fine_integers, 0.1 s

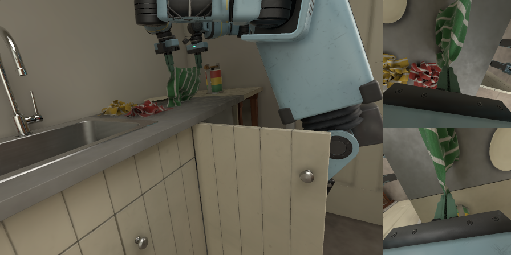R 529 -188 1094, 0 0 -100, 100 -2 0, 3. L 534 63 1095, 0 -9 -100, -100 2 0, 2. Base. Camera -90 838 1064, 56 -79 -26, -83 -55 -12
52861,-18774,109379,-22385,-22013,37,257,53431,6281,109457,21472,-21975,993,239,0,0,0

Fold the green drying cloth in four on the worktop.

51117,-18699,107479,-22377,-22005,82,0,51742,6435,107557,21487,-21949,925,0,-9,2,0
